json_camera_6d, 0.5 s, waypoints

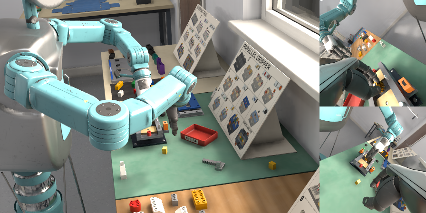R 42 66 1362, 6 90 42, -13 -41 90, 18, tips 15 24 124, 15 70 126, 6 43 74. L -48 40 1552, 12 91 40, -22 -37 90, 6, tips 16 -34 124, 24 -55 125, 7 -56 125. Base. Camera 773, -6 -90 -42
{"right": {"position": [0.042, 0.066, 1.362], "rotation": [-0.989, 0.114, -0.093, -0.132, -0.414, 0.901], "gripper": 0.018, "thumb": [0.015, 0.024, 0.124], "index": [0.015, 0.070, 0.126], "middle": [0.006, 0.043, 0.074]}, "left": {"position": [-0.048, 0.040, 1.552], "rotation": [-0.969, 0.196, -0.151, -0.215, -0.369, 0.904], "gripper": 0.006, "thumb": [0.016, -0.034, 0.124], "index": [0.024, -0.055, 0.125], "middle": [0.007, -0.056, 0.125]}, "base": [0.000, 0.000, 0.000]}

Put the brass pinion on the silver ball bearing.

{"right": {"position": [0.042, 0.066, 1.362], "rotation": [-0.989, 0.114, -0.093, -0.132, -0.414, 0.901], "gripper": 0.018, "thumb": [0.015, 0.023, 0.124], "index": [0.015, 0.070, 0.126], "middle": [0.007, 0.044, 0.073]}, "left": {"position": [-0.048, 0.044, 1.554], "rotation": [-0.968, 0.198, -0.153, -0.219, -0.369, 0.903], "gripper": 0.012, "thumb": [0.017, -0.031, 0.124], "index": [0.024, -0.059, 0.125], "middle": [0.007, -0.058, 0.125]}, "base": [0.000, 0.000, 0.000]}
